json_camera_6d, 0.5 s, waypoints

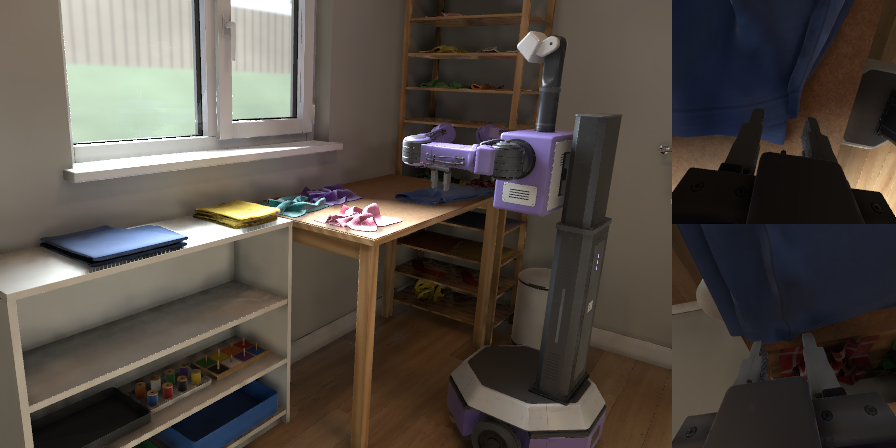R 678 -212 2441, 16 82 55, -81 -21 55, 40. L 413 -151 2159, 3 91 42, 76 25 -60, 44. Base. Camera 1243, 3 -97 -25
{"right": {"position": [0.678, -0.212, 2.441], "rotation": [-0.566, 0.537, -0.626, -0.809, -0.213, 0.548], "gripper": 0.040}, "left": {"position": [0.413, -0.151, 2.159], "rotation": [0.647, -0.338, 0.683, 0.761, 0.249, -0.599], "gripper": 0.044}, "base": [0.000, 0.000, 0.000]}

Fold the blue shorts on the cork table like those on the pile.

{"right": {"position": [0.686, -0.172, 2.474], "rotation": [-0.593, 0.499, -0.631, -0.785, -0.186, 0.591], "gripper": 0.040}, "left": {"position": [0.420, -0.104, 2.177], "rotation": [0.643, -0.310, 0.701, 0.764, 0.201, -0.613], "gripper": 0.040}, "base": [0.000, 0.000, 0.000]}
